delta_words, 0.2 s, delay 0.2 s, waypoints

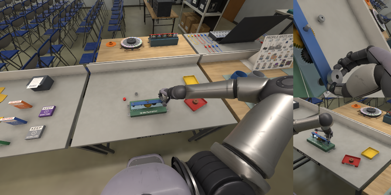R 107 547 371, 0 100 0, -47 0 88, 20, tips 13 23 104, 20 56 105, 5 56 105, -8 34 55. Base. Head -8 55. Camera 1451, 0 82 57, 100 0 0

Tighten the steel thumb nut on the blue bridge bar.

R near 1 cw 17 close 17t501516495i498488497m500490497r500500497 B500500500 E505495
